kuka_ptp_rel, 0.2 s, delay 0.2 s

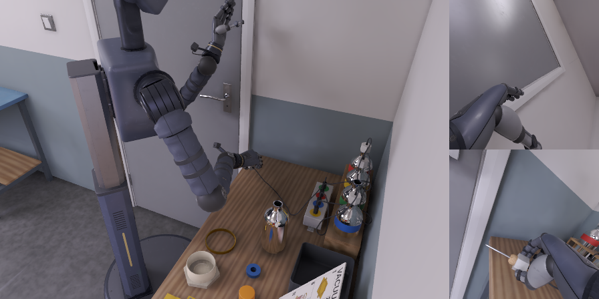R joints 16 24 -65 92 -34 -39 88, 484 -3 54, 34 31 -89, 91 12 39, 27, tips 15 26 124, 20 68 126, 4 69 126, -12 61 122, -28 63 109. L joints 30 12 -40 133 -86 -56 142, 450 109 694, 69 -35 64, -2 -88 -47, 96, tips 15 12 123, 21 -106 124, 4 -106 125, -13 -107 122, -28 -104 102. Torso joints 796. Base. Camera -112 -1081 987, 33 75 -57, 92 -40 0

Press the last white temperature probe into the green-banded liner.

R: GRIP(12.2)
